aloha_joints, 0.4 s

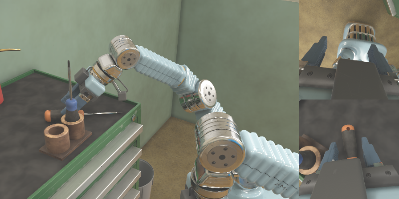R joints 1 27 38 43 -52 76 15, 660 -234 1004, 72 0 -69, -1 -100 0, 55. L joints -30 13 -8 59 -19 115 16, 425 202 957, 0 0 -100, 0 -100 0, 94. Torso joints 250. Camera 631 549 1476, -22 -83 -50, -97 23 4
[-0.532, 0.223, -0.132, 1.028, -0.325, 2.011, 0.278, 1.00, 0.015, 0.478, 0.664, 0.750, -0.902, 1.332, 0.261, 0.59, 0.250]

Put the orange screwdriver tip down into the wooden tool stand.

[-0.532, 0.222, -0.132, 1.029, -0.325, 2.012, 0.279, 1.00, -0.047, 0.586, 0.635, 0.595, -0.932, 1.407, 0.210, 0.59, 0.251]
